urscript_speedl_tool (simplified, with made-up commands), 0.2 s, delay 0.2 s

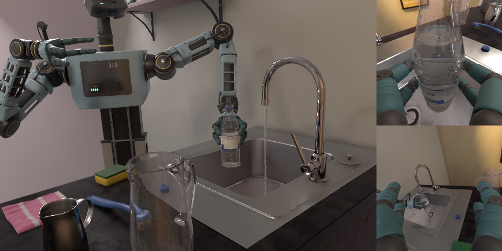R -339 -16 983, 93 7 -37, -37 25 -89, 112, tips 19 -66 131, 19 66 131, -19 66 131, -19 -66 131. L 124 297 1017, -12 33 -94, -99 0 12, 52, tips 19 33 131, 19 -35 131, -19 -37 131, -19 35 131. Camera 1306, -1 24 97, 100 6 0

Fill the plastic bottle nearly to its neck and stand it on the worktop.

right: speedl(in_tool([0.000, 0.000, 0.000, 0.00, 0.00, 0.00]), a=5)
right: rq_move(0)
right: set_thumb([0.000, 0.000, 0.000])
right: set_index([0.000, 0.000, 0.000])
right: set_middle([0.000, 0.000, 0.000])
right: set_ring([0.000, 0.000, 0.000])
left: speedl(in_tool([0.065, 0.161, 0.076, -0.55, 0.01, 0.13]), a=5)
left: rq_move(170)
left: set_thumb([0.000, 0.000, 0.000])
left: set_index([0.000, 0.000, 0.000])
left: set_middle([0.000, 0.000, 0.000])
left: set_ring([0.000, 0.000, 0.000])
